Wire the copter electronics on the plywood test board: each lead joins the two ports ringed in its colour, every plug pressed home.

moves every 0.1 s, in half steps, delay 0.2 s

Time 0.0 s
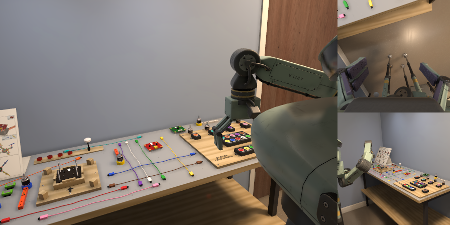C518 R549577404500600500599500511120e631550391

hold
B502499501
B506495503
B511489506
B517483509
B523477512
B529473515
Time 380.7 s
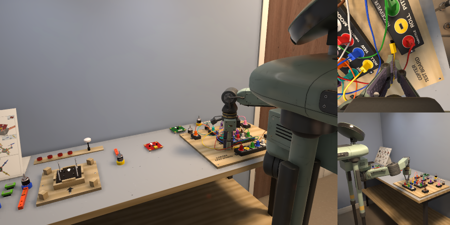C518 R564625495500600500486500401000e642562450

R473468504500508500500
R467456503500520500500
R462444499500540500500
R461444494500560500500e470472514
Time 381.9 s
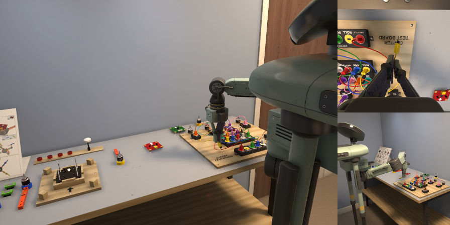C518 R548612488500600500402500479000e632555456

R497544491500530500500e505542515
R499548494500522500500e506540513
R501540496500514500500
R499524497500508500500
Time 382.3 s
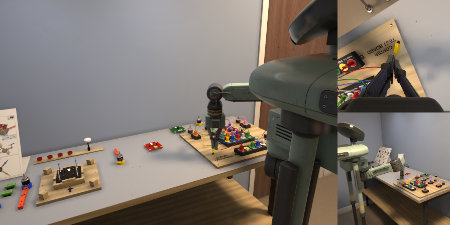C518 R546620485500600500401500512000e632560458

R500514500500504500500
R500506500
hold
hold
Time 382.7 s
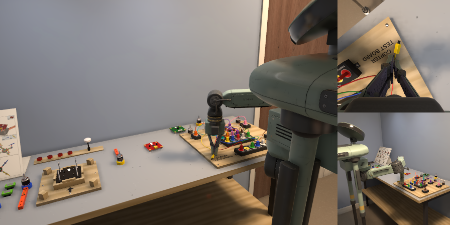C518 R546625485500600500402500517000e632561459

hold
hold
R500500500500500500520
hold
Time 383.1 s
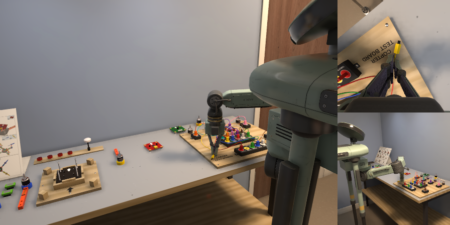C518 R546625485500600500402500517000e632561458

hold
hold
hold
hold
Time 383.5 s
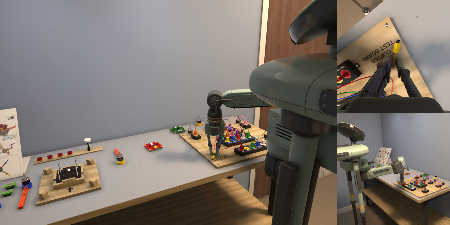C518 R546625485500600500402500517021e632561458

R500492500
R500478500
R500460500
R500442500
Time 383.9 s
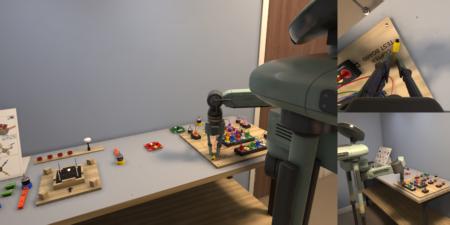C518 R546623485500600500402500517020e632560458

R500448500
R500470500
hold
hold
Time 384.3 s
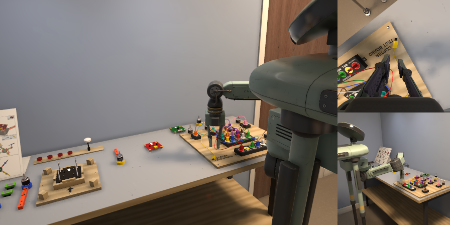C518 R546613485500600500402500517020e632556457

hold
hold
hold
hold
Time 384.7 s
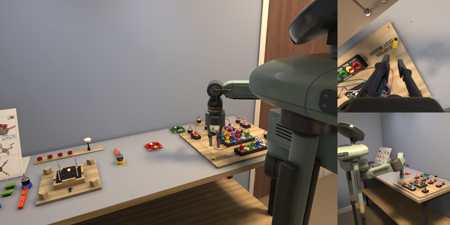C518 R546614485500600500402500517020e632556457

hold
hold
hold
hold
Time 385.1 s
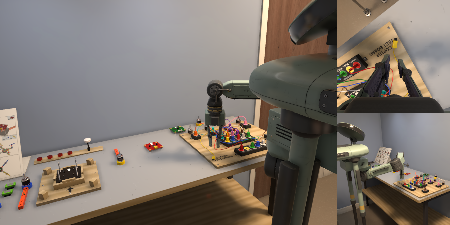C518 R546614485500600500402500517020e632556457

hold
hold
hold
hold
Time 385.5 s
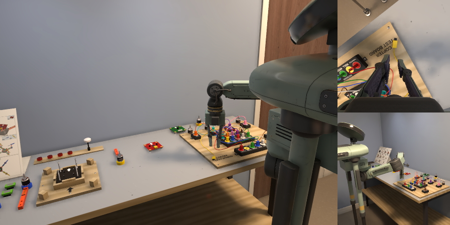C518 R546614485500600500402500517020e632556457

hold
hold
hold
hold
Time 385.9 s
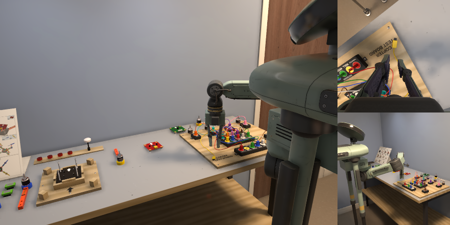C518 R546614485500600500402500517020e632556457

hold
hold
hold
hold
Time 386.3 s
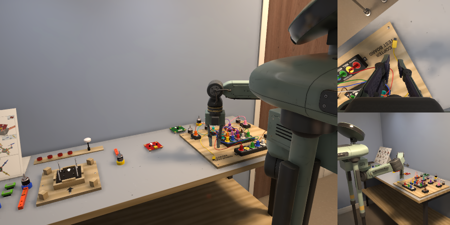C518 R546614485500600500402500517020e632556457

hold
hold
hold
R500500500500486500500
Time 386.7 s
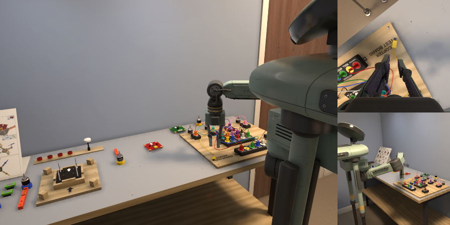C518 R546614485500600500402500517020e632556457

R500500500500470500500
R498502499500444500500
R499502497500422500500
R501504496500408500500
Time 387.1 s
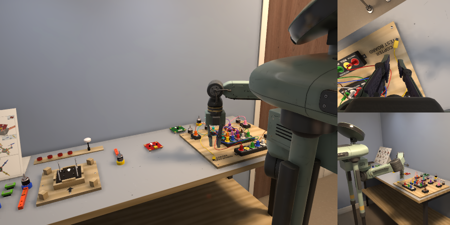C518 R546614485500600500400500496020e632558458

R499504494500404500500
R498504496500400500500
R498502496500400500500e498542513
R499504497500398500500e499530509
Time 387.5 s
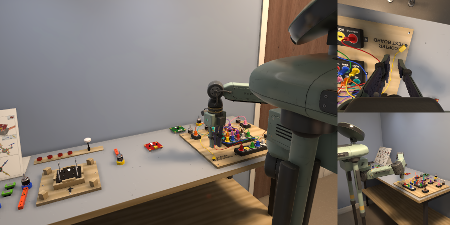C518 R546614484500600500424500435020e632564460

R499504497500402500500e501498498
R499502497500402500500
R501502496500402500500
R501504496500400500500e501498498
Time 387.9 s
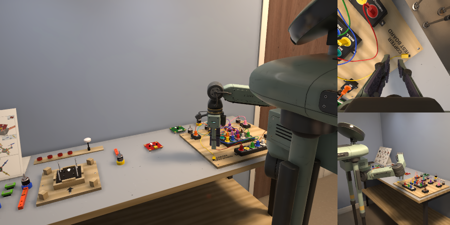C518 R545615483500600500486500401020e632567461

R499504497500400500500e502490497
R499502497500402500500
R498504496500402500500e498520506
R498504496500404500500e501496498
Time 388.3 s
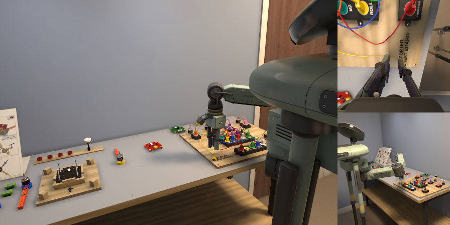C518 R545616483500600500554500416020e632569461

R501502496500408500500
R499500497500432500500
R498502499500456500500
R500502500500478500500
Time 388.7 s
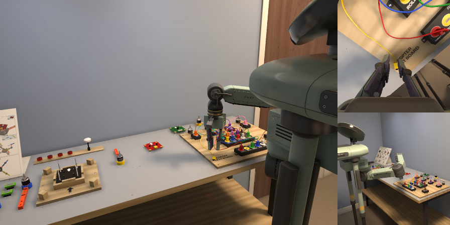C518 R545616482500600500593500463020e632570461

hold
R500500500500498500500
R500500500
hold
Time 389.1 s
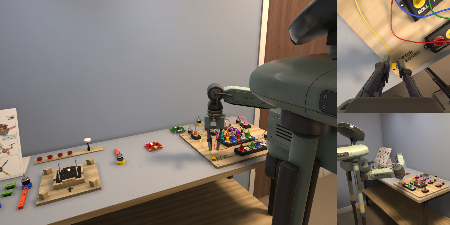C518 R545616482500600500596500472020e632571461

hold
R498516489
R494534480500498500500
R496538481
R498532489
R501522496
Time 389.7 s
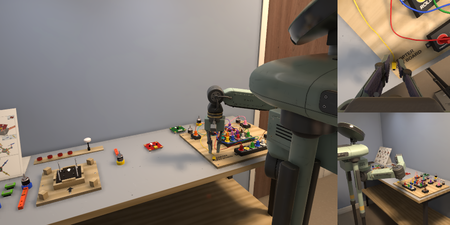C518 R544621479500600500596500473020e632573462

R498514499
hold
R500502500
hold
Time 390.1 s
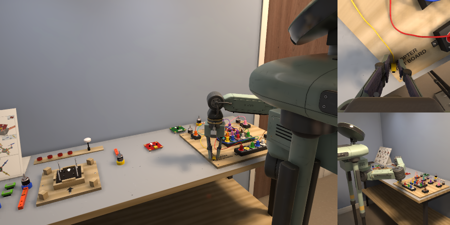C518 R544625478500600500596500473020e632575462

R500500500500500500490
hold
hold
hold
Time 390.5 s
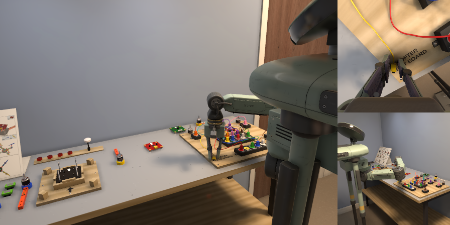C518 R544625478500600500596500473017e633575462

hold
hold
R500484500
R502464501
R505436510503496499500
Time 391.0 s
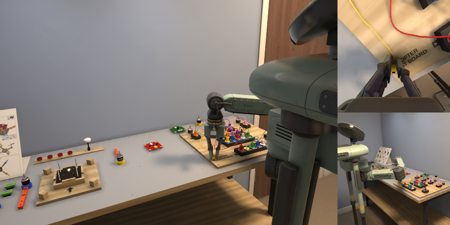C518 R544624478500600500596500473013e632575462

R515416524507492500500e506434480
R532406550514482500500e516420465
R547408574523470498500e524442463
R563416594528460497500
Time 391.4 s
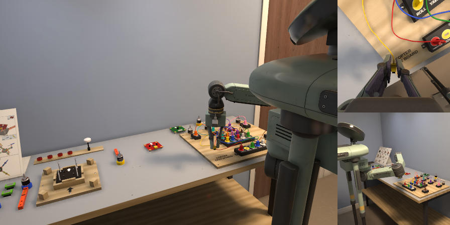C518 R548608483500600505598501479013e634563458

R575430601532456499500
R593450603535450501500
R600470596537446505500
R584494565539454506500
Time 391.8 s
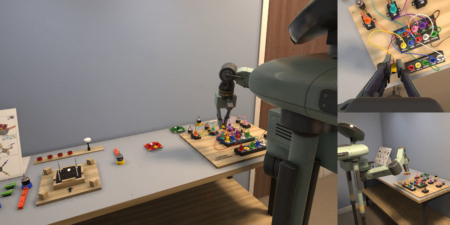C518 R563593503495597526599502511013e643563450

R562516526539464506500
R527544477536480507500
R499564442531492508500
R485576435522498507500
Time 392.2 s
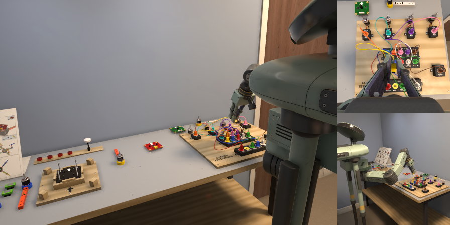C518 R576596510481586547593500536013e657579436

R483574449513498506500
R489564466507500504500
R493542481503500502500
R497522491
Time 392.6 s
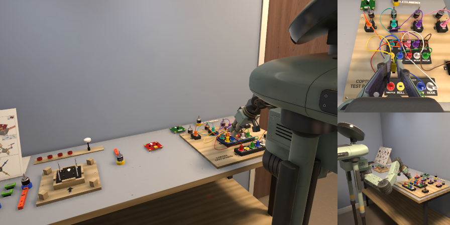C518 R573611499477579557593500537013e662593425

hold
hold
hold
hold
R498508499500484500500
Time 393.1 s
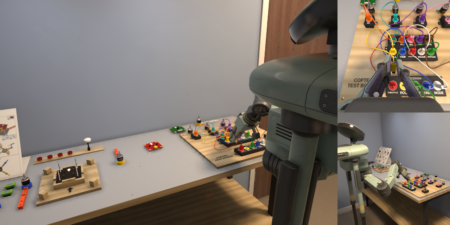C518 R573613498477579557593500538013e663594424

R496514499500470500500
R497518501500462500500
R497518501500462500500
R497520498500468500500
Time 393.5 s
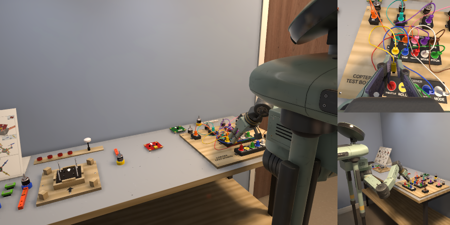C518 R572616498468579552585500553013e664598420

R497518498500478500500
R498512499500488500500
hold
hold
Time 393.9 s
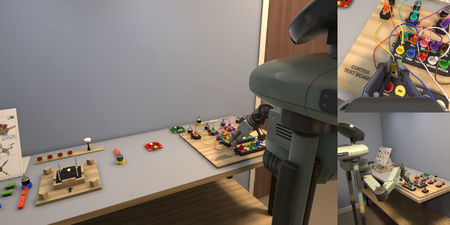C518 R571619498459579546575500567013e664603418

hold
R501510498
R501518496e500518493
R502508494e499516494
R505490492e499498497
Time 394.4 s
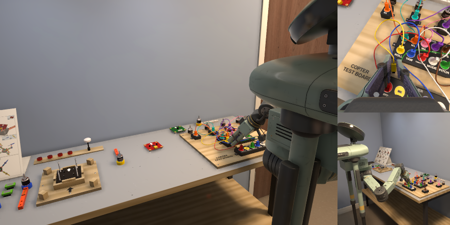C518 R572620497459579546574500567013e664605417

R509480489497508498500
R510482488490516493500
R509490489474524481500
R507500493454530468500
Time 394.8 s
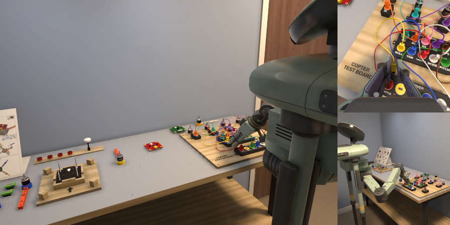C518 R573619496461580546577500564013e664601418

R507502497439534462500
R504504498435532465500
R503502499448524473500
R500502500464514482500
